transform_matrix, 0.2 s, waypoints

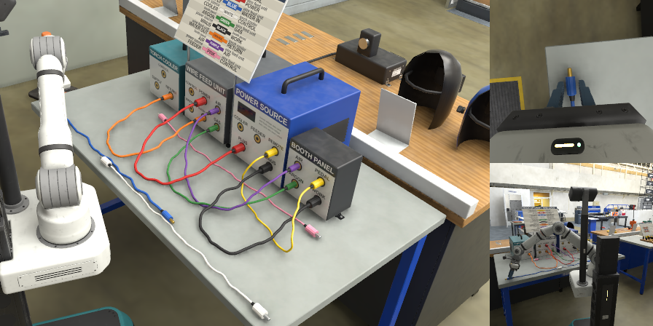R 94 716 26, -13 37 -92, 94 33 0, 29. Base. Camera 35 -1289 1162, 33 74 -59, 93 -36 7
matrix: -0.306 0.943 -0.128 0.094 0.868 0.331 0.370 0.716 0.392 0.003 -0.920 0.026; gripper: 0.029
base: 0.000 0.000 0.000

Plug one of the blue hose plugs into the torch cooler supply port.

matrix: -0.306 0.943 -0.127 0.094 0.867 0.332 0.371 0.716 0.392 0.003 -0.920 0.016
